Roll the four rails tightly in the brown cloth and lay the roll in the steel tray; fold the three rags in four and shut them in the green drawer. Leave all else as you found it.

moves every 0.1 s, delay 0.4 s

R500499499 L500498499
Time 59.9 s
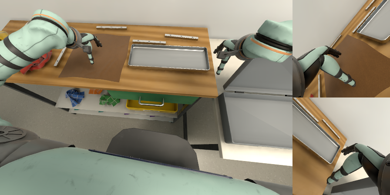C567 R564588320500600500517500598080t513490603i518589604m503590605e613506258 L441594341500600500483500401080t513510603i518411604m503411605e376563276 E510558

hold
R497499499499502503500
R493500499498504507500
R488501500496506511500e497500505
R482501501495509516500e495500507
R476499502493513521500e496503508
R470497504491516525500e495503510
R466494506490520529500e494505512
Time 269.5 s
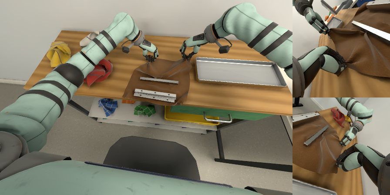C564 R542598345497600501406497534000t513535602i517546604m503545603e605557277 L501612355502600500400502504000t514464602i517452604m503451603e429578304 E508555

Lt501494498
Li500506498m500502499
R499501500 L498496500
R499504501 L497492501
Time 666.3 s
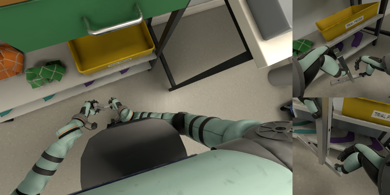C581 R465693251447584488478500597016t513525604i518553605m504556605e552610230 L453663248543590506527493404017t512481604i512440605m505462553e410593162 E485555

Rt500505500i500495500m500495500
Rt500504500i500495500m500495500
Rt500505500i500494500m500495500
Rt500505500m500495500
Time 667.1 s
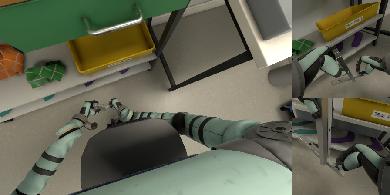C581 R465693251447584488478500597000t513532605i518544606m504546605e552610230 L453663248543590506527493404017t513481605i512440605m505462553e410593162 E485555

Rt501510496i497493497m500497499
Rt501499500i497501500m500500501
Rt501498501i499502501
Rt502500500
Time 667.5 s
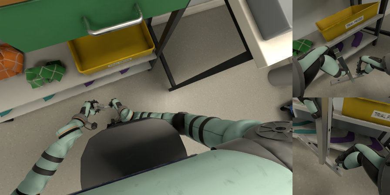C581 R465693251447584488478500597000t512538604i521540605m504542604e552610230 L453663248543590506527493404017t512481604i512440605m505462553e410593162 E485555

Rt502500500m500499499
Rt501500500i500499500
hold
Ri501500500
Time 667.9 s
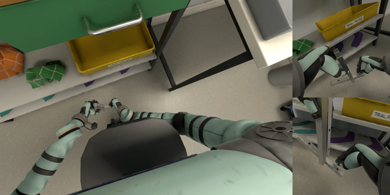C581 R465693251447584488478500597000t511538603i518541605m503543606e552610230 L453663248543590506527493404017t512481604i512440605m505462553e410593162 E485555

Rt501499499
hold
hold
hold
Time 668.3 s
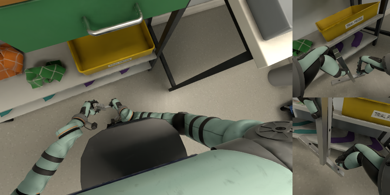C581 R465693251447584488478500597000t511538603i519541605m503543605e552610230 L453663248543590506527493404017t512481604i512440605m505462553e410593162 E485555

hold
Rm499500500
Rt500501500
Rt499500500
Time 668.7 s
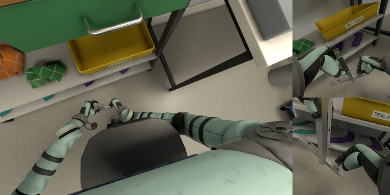C581 R465693251447584488478500597000t511537602i519540605m503542605e552610230 L453663248543590506527493404017t512481604i512440605m505462553e410593162 E485555

Rt500499500
Ri501502501
Rm501500500
hold
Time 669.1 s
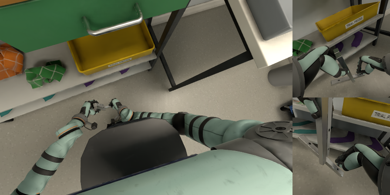C581 R465693251447584488478500597000t510538602i519540605m502542605e552610230 L453663248543590506527493404017t512481604i512440605m505462553e410593162 E485555

Rt500501500
Rt500501500m500499500
Ri499499500
hold
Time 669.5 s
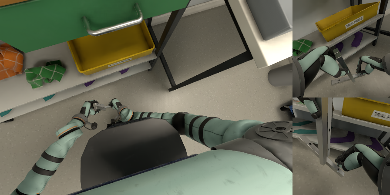C581 R465693251447584488478500597000t511537602i520541605m503543605e552610230 L453663248543590506527493404017t512481604i512440605m505462553e410593162 E485555

hold
hold
hold
hold
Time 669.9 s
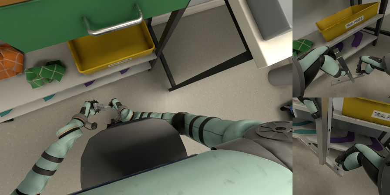C581 R465693251447584488478500597000t511537602i520541605m503542605e552610230 L453663248543590506527493404017t512481604i512440605m505462553e410593162 E485555

hold
hold
hold
Rm501499499
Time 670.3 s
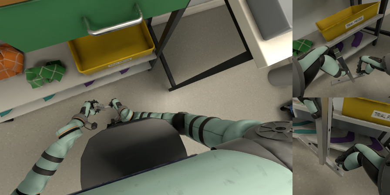C581 R465693251447584488478500597000t511537602i519541605m503542605e552610230 L453663248543590506527493404017t512481604i512440605m505462553e410593162 E485555

hold
hold
hold
hold
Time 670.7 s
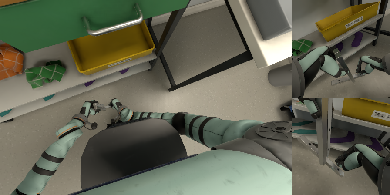C581 R465693251447584488478500597000t511537602i519541605m503542605e552610230 L453663248543590506527493404017t512481604i512440605m505462553e410593162 E485555

hold
R509493502t499500500 L500500500
R517489504t499497501i500502501m500501500 L500505500
R521489504t499490501i501509501m500509500 L501512500
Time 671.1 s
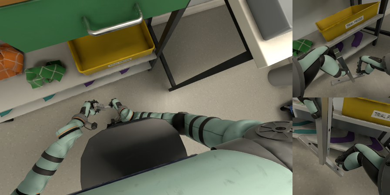C581 R465693251447584488478500597000t511537602i519541605m504542605e552610230 L453663248543590506527493404017t512481604i512440605m505462553e410593162 E485555

R521489504t499494501i501508501m500504500e526499506 L500520500
R520489505t500491501i500512501m500508500 L499529500
R518490504t501496501i499505500m500503501 L500536499
R512494502t501492500i499507499m500508500 L500541499
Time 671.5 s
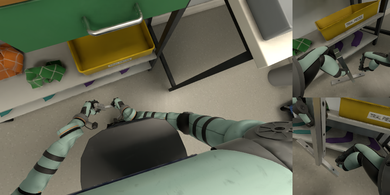C581 R471690252447584488478500597000t510534603i519543606m504544605e560611230 L453667248543590506527493404017t512481604i512440605m505462553e411595163 E485555

R504497501t501498500i499501499m500503500 L500543500
Rt501493500i499506500m500507500 L500543500
R500498500t501497500i499503500m500503500 L499540499
Rt501492500i500508500m500507500 L499534499
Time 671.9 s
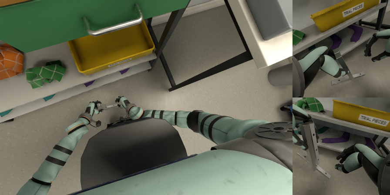C581 R478686254447584488478500597012t511527604i519552606m504551605e568610232 L453682248543590506527493404017t512481604i512440605m505462553e415598167 E485555

Rt501498501i500502500m500502500 L500527500
Rt501494501i500506500m500506500 L500520500
Rt501498501i499502500m500503500 L499516499
Rt500494500i499506500m500506500 L500513499
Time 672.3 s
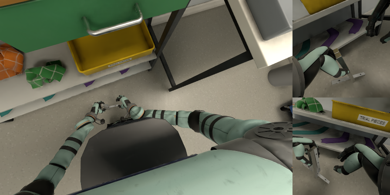C581 R478686254447584488478500597023t512521604i518557606m504557605e569610232 L453702248543590506527493404017t512481604i512440605m505462553e424605176 E485555

Rt500499500i500501500m500501500 L500510500
Rt500496500i500504500m500504500 L500509500
Rt500499500i500501500m500501500 L500507500
Rt500496500i500504500m500504500 L499506500
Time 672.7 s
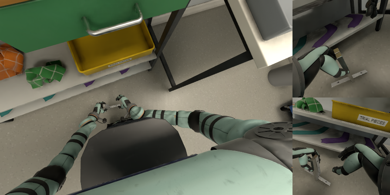C581 R478686254447584488478500597035t513516605i518563606m503563605e569610232 L453713248543590506527493404017t512481604i512440605m505462553e432609188 E485555

Rt500499500i500501500m500501500 L499505500
Rt500496500i500503500m500503500 L500503499
Rt500498500 L500503499
Rt500496500i500503500m500503500 L500502500
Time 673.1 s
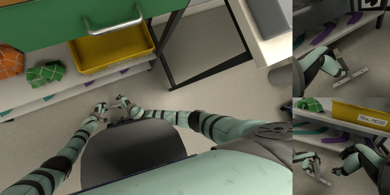C581 R478686254447584488478500597041t512513605i518566606m503566605e569610232 L453718248543590506527493404017t512481604i512440605m505462553e436611195 E485555

L500501500
hold
hold
hold
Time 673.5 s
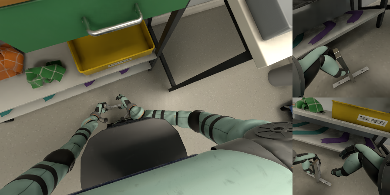C581 R478686254447584488478500597046t512510605i518569606m503569605e569610232 L453719248543590506527493404017t512481605i512440605m505462553e437611199 E485555

hold
hold
hold
hold
hold
hold
hold
hold
hold
hold
hold
hold
hold
Lt503466486
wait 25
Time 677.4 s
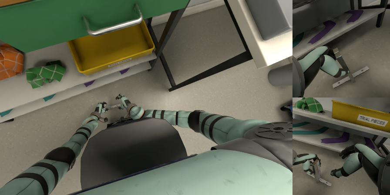C581 R478686254447584488478500597050t512508605i518570606m503570605e569610232 L453720248543590506527493404017t513481605i513440605m505462553e437611200 E485555

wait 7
Li506534485
hold
hold
hold
Lt502466486
hold
hold
hold
hold
hold
Lt503466486
hold
hold
hold
hold
hold
hold
R500497499t501500500 L500497500
R500495499 L500495500
R500494499t500501500 L500492500
R500493499 L500488500
R499493499t500504500i500497500m500498500 L500483500
R500494499t500501500i500499500m500499500 L499478500t507466486
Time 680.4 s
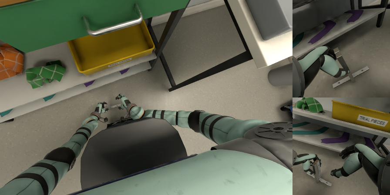C581 R478686254447584488478500597050t512508605i518570606m503570605e569610232 L453720248543590506527493404017t513481605i513440605m505462553e437611200 E485555

R500494498t500505500i500497500m500498500 L500471500
R500494498t500499500i500501500m500500499 L500465499
R499494499m500501500 L500459499
R499494499i500501499m500501500 L501454500t507466486e473486473
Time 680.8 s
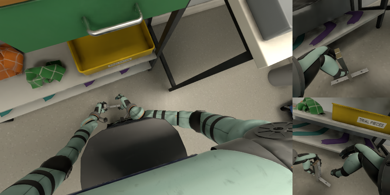C581 R478683254447584488478500597047t513510605i518569606m503569605e571610231 L453715248542590505527493404017t509480604i514440606m505462553e432610188 E485555

R500494499t500499500 L501451500e473484477
R500494499 L501450500e475484480
R499494499m500499500 L501449501t507466486e477484483
R499494498t500501499i500499500m500499500 L501450501t507466486e480485486
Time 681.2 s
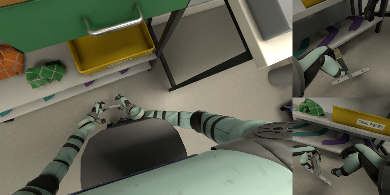C581 R478681253447584488478500597046t513510605i518569606m503569605e571610231 L453702248542591505527493404017t510481604i514440606m505462553e425606178 E485555

R500494499 L501452500e483485488
R500494499 L500456500t507466486e485487491
R500494499m500499500 L500463500e488490494
R500494499 L501469500e490492496
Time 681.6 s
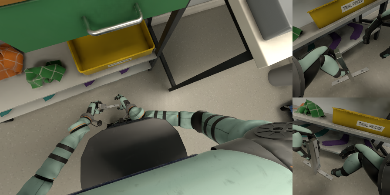C581 R477679253447584488478500597047t513510605i518569605m503569605e572610231 L453679248542590505527493404017t511481604i514440606m505462553e413597166 E485555

R499493499 L501476500
R499494499 L500483500
R500496499 L500488500
L500491500
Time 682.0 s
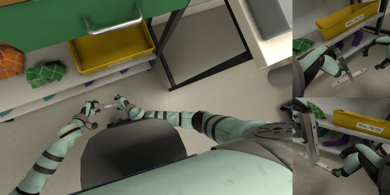C581 R477677253447584488478500598045t513511604i518568605m503569605e573610231 L453663248542590505527493404017t513481605i514440606m505462553e409593163 E485555

hold
hold
hold
hold
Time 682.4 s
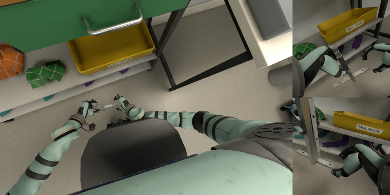C581 R477675252447584488478500598045t513511604i518568605m503568605e573609231 L453656248543590506527493404017t514481605i513440605m505462553e407591162 E485555

hold
hold
hold
hold
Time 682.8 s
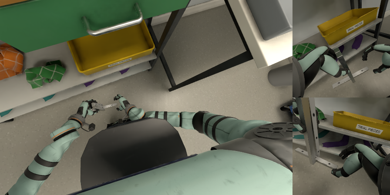C581 R477675252447584488478500597045t513511604i518568605m503568605e574609231 L453656248543590506527493404017t514481605i513440605m505462553e407591161 E485555

hold
hold
hold
hold
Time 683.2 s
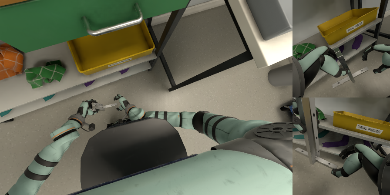C581 R477675252447584488478500597045t513511604i518568605m503568605e574609231 L453656248543590506527493404017t514481605i513440605m505462553e407591161 E485555

hold
hold
hold
hold
